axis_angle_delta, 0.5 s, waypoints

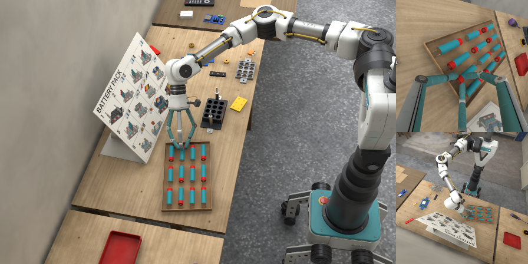R 683 29 821, -12 64 -76, 78 54 33, 18, tips 0 -16 200, 15 8 199, -11 7 199. Base. Camera 380 973 2176, 15 -60 -79, -98 -17 -6

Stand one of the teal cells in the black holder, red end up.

position: -0.9 -1.2 7.0; rotation: -0.02 -0.77 0.64 9.8; gripper: 0.1; thumb: 0.0 0.9 -0.3; index: -0.7 -0.3 -0.1; middle: 0.9 -0.8 -0.4
base: 0.0 0.0 0.0
